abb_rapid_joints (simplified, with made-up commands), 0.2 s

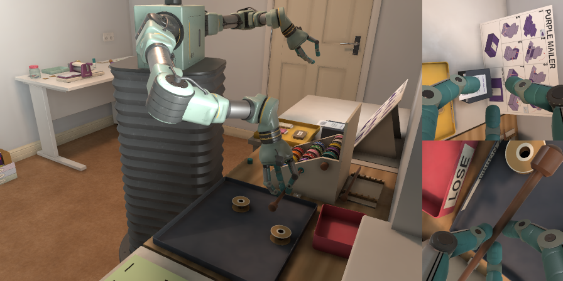R joints 55 63 -78 112 72 -84 -84, 477 -363 97, 33 -10 -94, -90 27 -34, 15, tips 0 -8 147, 15 12 147, -15 11 147. L joints 92 68 -86 127 80 -98 -75, 538 368 358, 68 18 -71, 68 18 71, 33, tips 0 25 146, 21 -12 147, -22 -12 147. Torso joints 411. Base. Camera 476 -1213 594, -23 89 -39, 97 25 1
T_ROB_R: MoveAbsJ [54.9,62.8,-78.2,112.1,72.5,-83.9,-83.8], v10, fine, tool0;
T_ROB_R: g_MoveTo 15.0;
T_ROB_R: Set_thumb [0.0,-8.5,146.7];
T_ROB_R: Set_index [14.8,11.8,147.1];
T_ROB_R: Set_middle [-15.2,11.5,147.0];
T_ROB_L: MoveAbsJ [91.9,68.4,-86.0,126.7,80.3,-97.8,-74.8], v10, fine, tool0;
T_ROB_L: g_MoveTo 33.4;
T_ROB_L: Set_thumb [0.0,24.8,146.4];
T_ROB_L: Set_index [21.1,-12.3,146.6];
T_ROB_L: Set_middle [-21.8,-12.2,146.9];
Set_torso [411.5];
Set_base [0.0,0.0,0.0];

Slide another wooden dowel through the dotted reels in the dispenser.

T_ROB_R: MoveAbsJ [55.9,59.5,-78.7,112.2,73.0,-87.2,-80.3], v100, fine, tool0;
T_ROB_R: g_MoveTo 0.1;
T_ROB_R: Set_thumb [0.0,8.6,136.3];
T_ROB_R: Set_index [10.8,-0.4,143.0];
T_ROB_R: Set_middle [-11.1,-0.7,142.9];
T_ROB_L: Set_thumb [0.0,24.8,146.8];
T_ROB_L: Set_index [21.3,-12.5,146.7];
T_ROB_L: Set_middle [-21.2,-12.5,147.0];
Set_base [0.0,-0.1,0.0];
